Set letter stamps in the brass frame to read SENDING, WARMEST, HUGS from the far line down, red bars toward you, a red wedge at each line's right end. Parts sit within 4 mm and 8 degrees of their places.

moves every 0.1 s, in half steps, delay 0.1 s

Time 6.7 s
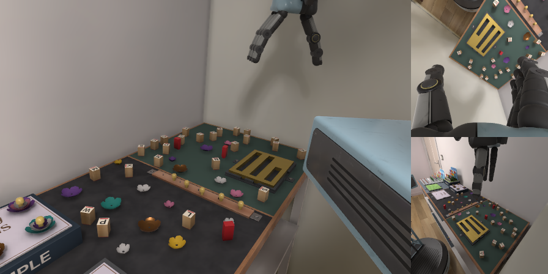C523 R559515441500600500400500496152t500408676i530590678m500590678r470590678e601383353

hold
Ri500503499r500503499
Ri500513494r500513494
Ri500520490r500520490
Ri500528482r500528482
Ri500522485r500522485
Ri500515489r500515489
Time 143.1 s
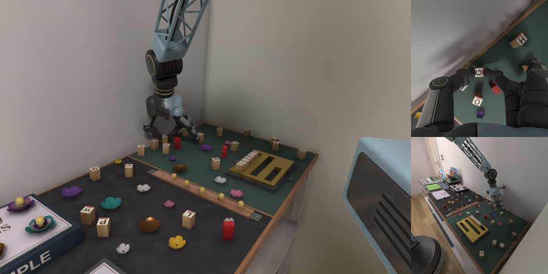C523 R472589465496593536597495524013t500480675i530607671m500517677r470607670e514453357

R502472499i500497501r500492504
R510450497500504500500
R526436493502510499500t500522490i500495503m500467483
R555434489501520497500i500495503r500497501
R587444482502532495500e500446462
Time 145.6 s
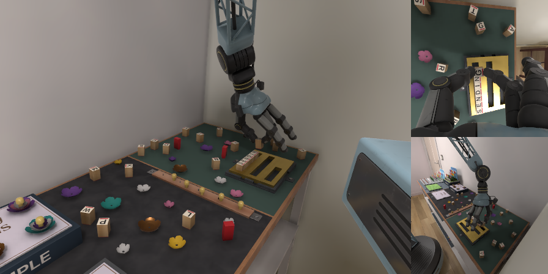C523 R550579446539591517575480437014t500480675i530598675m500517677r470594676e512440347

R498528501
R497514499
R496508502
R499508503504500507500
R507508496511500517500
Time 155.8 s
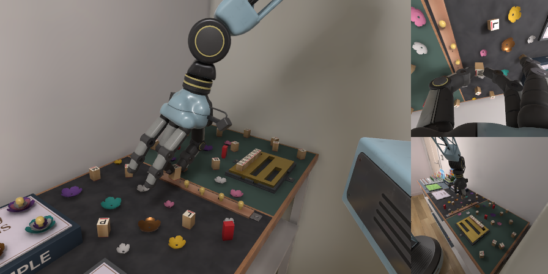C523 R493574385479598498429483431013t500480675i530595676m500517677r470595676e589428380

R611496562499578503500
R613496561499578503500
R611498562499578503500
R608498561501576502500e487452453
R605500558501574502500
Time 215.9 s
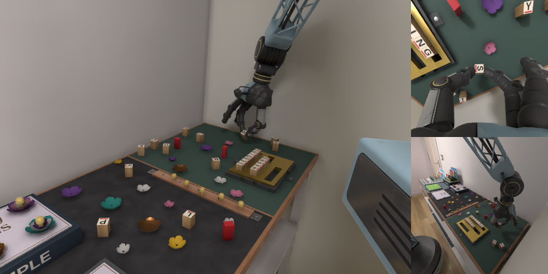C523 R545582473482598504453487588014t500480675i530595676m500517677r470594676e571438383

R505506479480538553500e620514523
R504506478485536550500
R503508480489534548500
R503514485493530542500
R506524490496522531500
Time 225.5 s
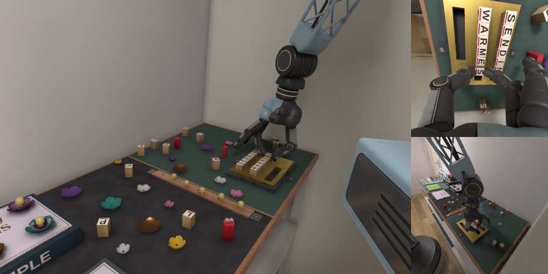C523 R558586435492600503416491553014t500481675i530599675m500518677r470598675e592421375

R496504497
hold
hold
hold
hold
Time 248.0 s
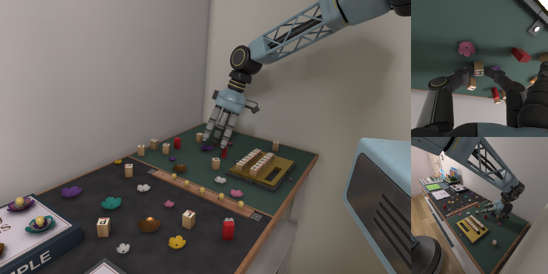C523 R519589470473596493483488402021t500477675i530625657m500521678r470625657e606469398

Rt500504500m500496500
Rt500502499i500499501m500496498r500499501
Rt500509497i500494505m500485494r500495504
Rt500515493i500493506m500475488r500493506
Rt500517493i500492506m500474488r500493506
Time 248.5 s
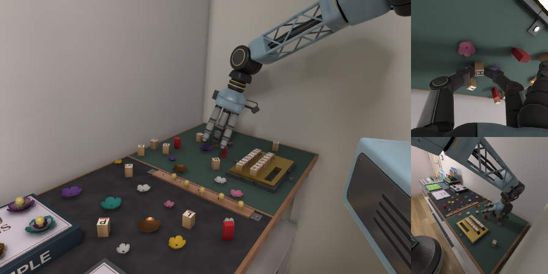C523 R519589470473596493483488402015t500479675i530622659m500518677r470622659e606469398

Rt500518492i500492506m500474488r500492506
Ri500492506r500492506
Ri500492505r500492506
Rt500517493i500492505r500492505
R502498499i500492505r500492505
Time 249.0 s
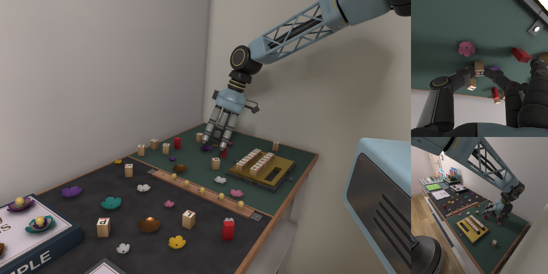C523 R519589470473596493483488402014t500480675i530610668m500517677r470611668e606469398

R500482500i500492505r500492505
R501464497500502500500i500492505r500492504
R510450481498516501500i500492504e524450485
R523446461498534501500e536422474
R534454444496552502500r500495502
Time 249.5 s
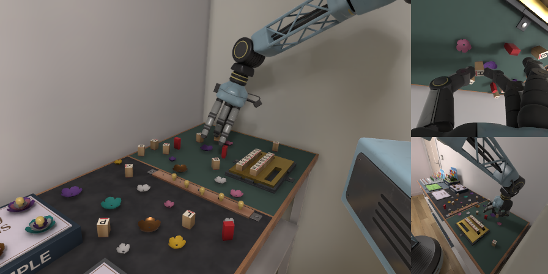C523 R520582467472596495475488404014t500480675i530598675m500517677r470599674e608463397

R540470430495564503500i500497501
R543484426495568503500
R542486424495568503500
R542488424495568503500
R541490423495570503500
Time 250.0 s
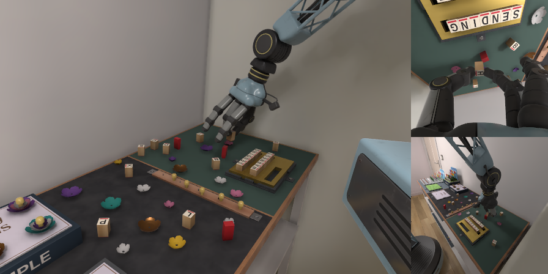C523 R530575449471595510425484436014t500480675i530595676m500517677r470595676e612434384

R543492422495572503500
R539492428496566502500
R535494437498558501500
R533498442499554503500
R531498443499552503500
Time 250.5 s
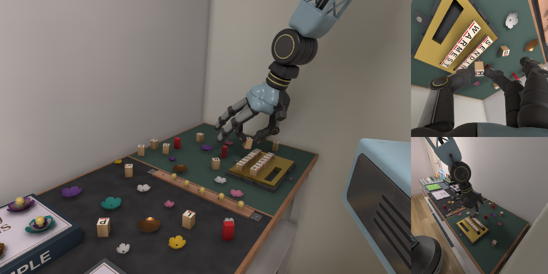C523 R541573430477594524403479490014t500480675i530594676m500517677r470595676e595410366

R531500446498550501500
R527500448498548501500
R525502449498546501500
R529506447501548502500
R530514444501552502500e420494463
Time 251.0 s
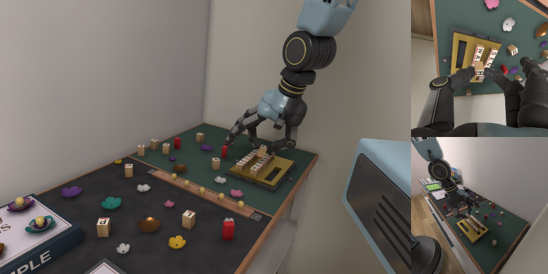C523 R549573416487594532410476535014t500480675i530594676m500517677r470595676e575401353

R525522453500544500500e433504479
R514530475499524498500
R504530491499508498500
hold
hold
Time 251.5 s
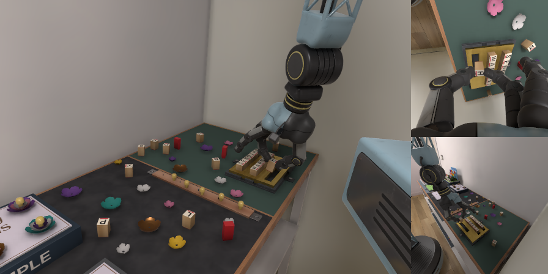C523 R554579408495594534422475557014t500480675i530594676m500517677r470595676e562403350

hold
hold
R499518498
R500534496499498498500
R501532497
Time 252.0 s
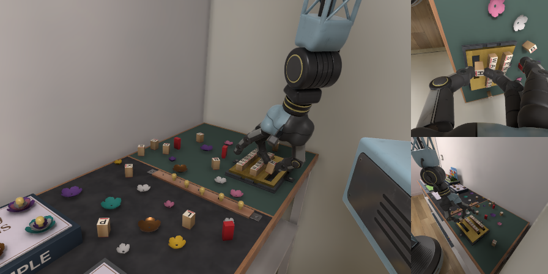C523 R553581407495594534422475557014t500480675i530594676m500517677r470595676e561404352

R500520500
R504510498
R505506497499500498500
R502506499494500492500
R496506502490500485500
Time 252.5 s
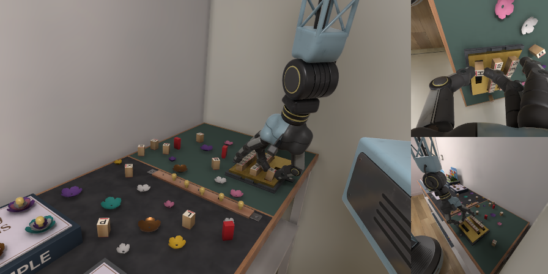C523 R554586407497594533421477557014t500480675i530594676m500517677r470595676e559408355

R492506502488500481500
R491502500492500484500
R495500498494500489500
R496502497
hold
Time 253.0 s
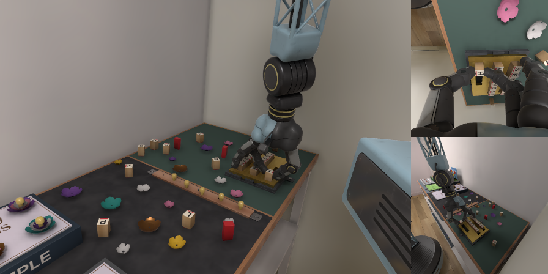C523 R552587407508596526419491558014t500480675i530594676m500517677r470595676e544412349

R499502498
hold
hold
Rt500515494m500478491
Rt500506498m500490497
Rt500499500m500499500
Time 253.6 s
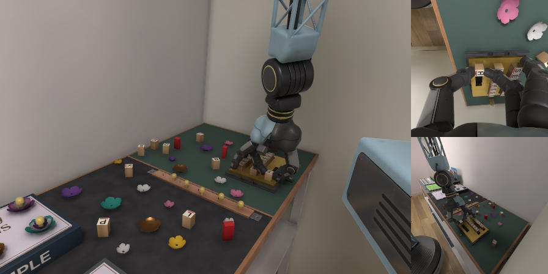C523 R552587407508596526419491558014t500480675i530594676m500517677r470595676e542412349

Rm500501500
Rt500499500
Rm500500499
Rt500498499m500501499
Rt500497499m500502499
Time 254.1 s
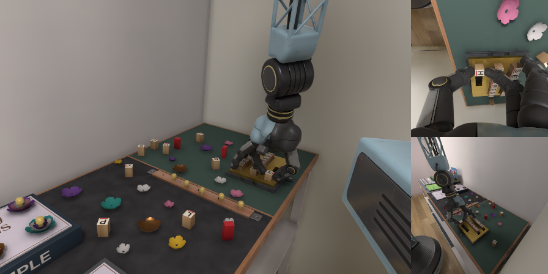C523 R552587407508596526419491558018t500478675i530594676m500520677r470595676e542412349

Rm500502500
Rt500499500
R500498500
R500484500
R498468501500502500500
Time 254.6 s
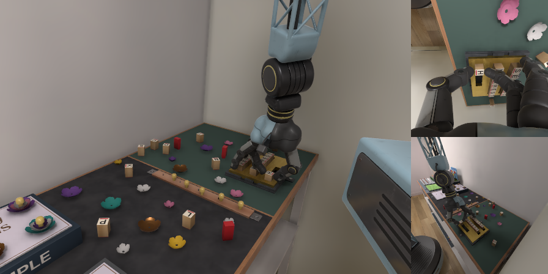C523 R552587407508596526419491558022t500476675i530594676m500521677r470595676e542412349

R481458512496510502500t500499501i500514493m500501501r500513493
R457458527492520506500t500498501i500517491m500502501r500517491
R429470546487534509500i500517490r500517490e477506490
R407482559484546513500i500516489r500516489e462528504
R393486562484550517500i500514490m500501500r500513490e465538516
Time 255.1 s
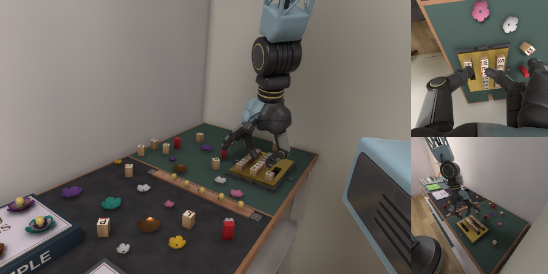C523 R544578412508598520429492570025t500475675i530609669m500523678r470610668e541409344

R394484564485552519500i500511492r500511492
R394478561487554523500i500506495
R392474561488554524500
R393472560491554525500r500501499
R395472559495554525500i500502498
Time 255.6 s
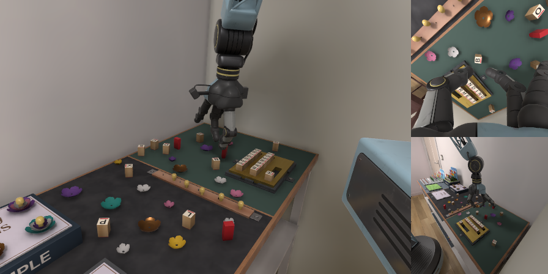C523 R514573429496600505472494596026t500474676i530623659m500524678r470624657e534419349

R395472559499554528500e486524512
R393472558500554527500
R393476558503556528500i500503497
R394484557505556527500
R401504553506550524500
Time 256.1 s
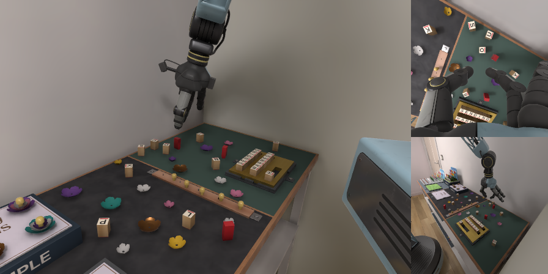C523 R485565445476597509524496597026t500474676i530623659m500524678r470625657e528427352

R410528549507542519500
R441552533506528512500
R472566516505514506500e480548517
R497560508e490536516
R505546504e498524514
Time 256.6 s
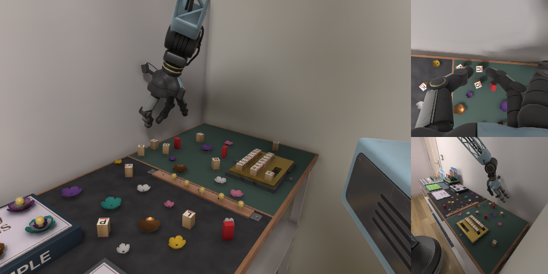C523 R465574456468592521553499584026t500474676i530622659m500524678r470625657e519440354

R504526500
hold
R502502499
hold
hold
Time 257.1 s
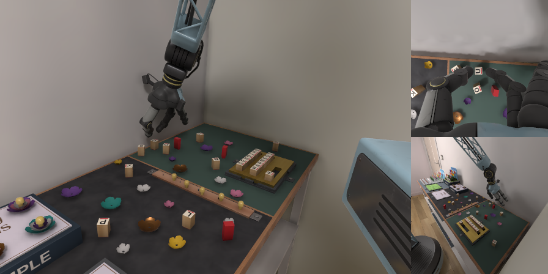C523 R465580456468592523554498584026t500474676i530622659m500524678r470625657e519443356

hold
R502498499
R502498499
R502498499
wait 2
R500520500t500498500m500501500
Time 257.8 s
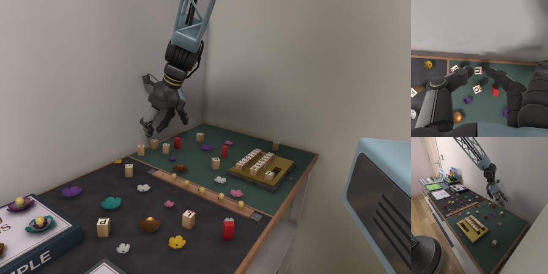C523 R466580456468592523554498584026t500474676i530622659m500524678r470625657e519443356

R500538500
R500542500
R500530500
R500514500
hold
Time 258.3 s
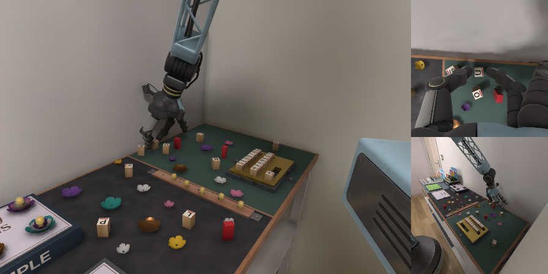C523 R466588456468592523554498584029t500473676i530622659m500525678r470625657e519448359

R502500499
hold
Rt500501500i500502498m500499500
Rt500504500m500496500
hold
Rt500504500i500503497m500496500
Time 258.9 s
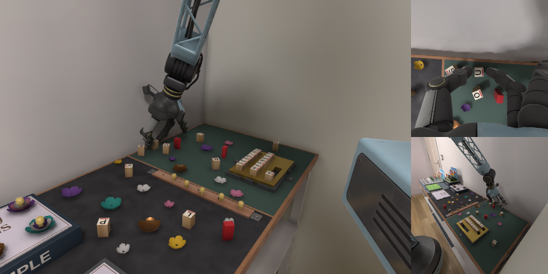C523 R466589456468592523554498584027t500473676i530622660m500524678r470625657e519448359

Rt500504500m500496500
Rt500504500m500496500
Rt500504500m500496500
Rt500502500m500496499
Rt500509497i500501499m500485494r500495505
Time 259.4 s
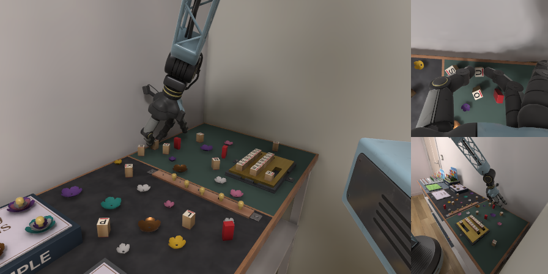C523 R466589456468592523554498584017t500478676i530621660m500519678r470625657e519448359

Rt500515493i500497503m500475488r500493506
Rt500518492i500493505m500473487r500493506
Rt500518492i500492506r500492506
Ri500492506m500473488r500492506
Ri500492505r500492506
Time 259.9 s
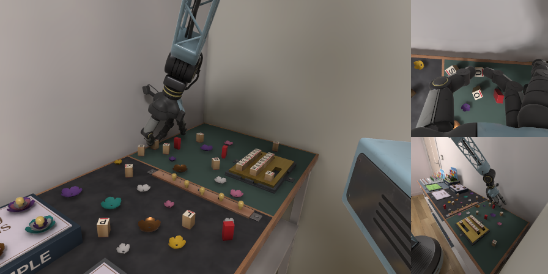C523 R466589456468592523554498584014t500480675i530613666m500517677r470616664e519448359

Ri500493505r500492505
R500496500r500492505
R500482500i500495503r500492505
R502464499500502500500i500499500r500492504
R514446493500508500500
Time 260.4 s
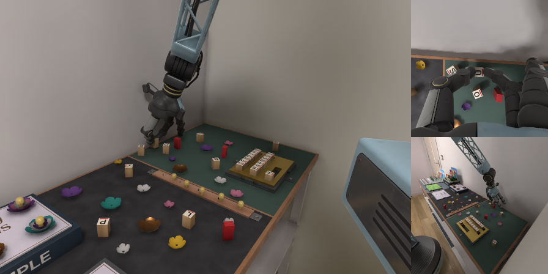C523 R466586456468592523554498584014t500480675i530604673m500517677r470604672e519447359

R530436484498518501500i500499500r500496502
R560444469497536504500i500496502r500495502e504430451
R586460458497550504500i500494503r500495502
R604478448496556502500
R610488447496558502500i500496502
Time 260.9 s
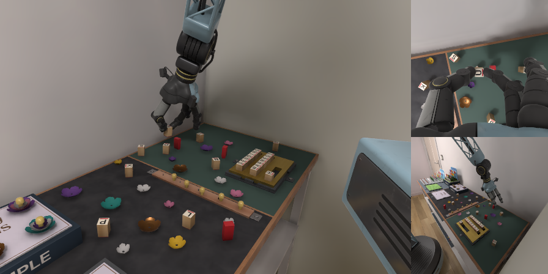C523 R480573449473591530576501565014t500480675i530601674m500517677r470596676e521431349

R612496447496558502500i500496502
R609498446496558502500
R610500447496558502500
R612500447496558502500e488476455
R612500447496558502500e484482456
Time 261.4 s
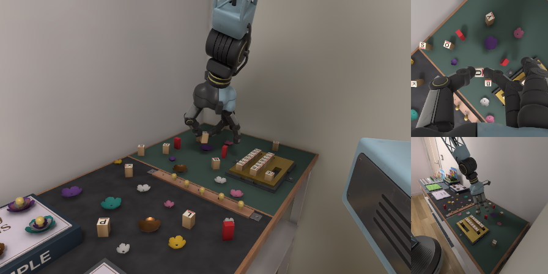C523 R510572434489592538599505516014t500480675i530596676m500517677r470595676e525417338

R609502446499558503500e486486460
R613502448499558503500e484492465
R613504448499558503500
R607506449501556502500
R598510454501552502500
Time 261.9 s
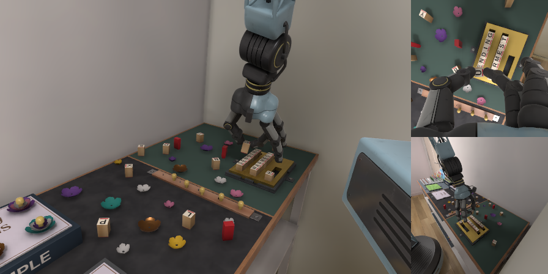C523 R539572420506592539593510464014t500480675i530596676m500517677r470595676e525412330

R584516461500544500500
R568524470500534500500e486516507
R540530482500520500500e491520518
R520530492e480528513
R504522495499502498500e478524505
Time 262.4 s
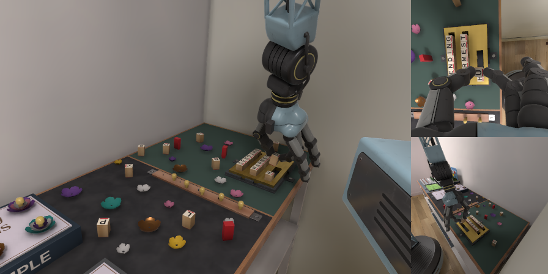C523 R557576412516592536577512437014t500480675i530596676m500517677r470595676e524413331

Re492510502
hold
hold
R498518501
R498532501498498501500
